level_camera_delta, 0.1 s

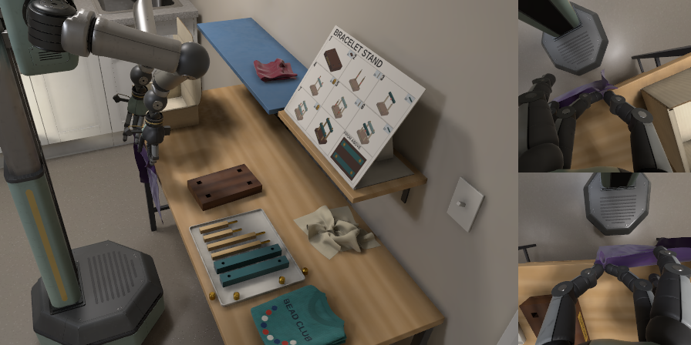R -347 1023 1371, -14 99 -8, -41 1 91, 1, tips 0 -10 144, 23 77 145, 0 8 146, -23 77 145. L -439 1026 1578, -18 98 3, 11 -1 99, 0, tips 0 7 146, 23 -78 145, 0 -11 148, -23 -80 145. Base. Camera 1113, 2 61 79, 100 -3 0

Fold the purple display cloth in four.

R516522505504499489499t500514493i500500500m500477488r500500500 L515521507505499489500t500487493i500499500m500520491r500500500 B500500500
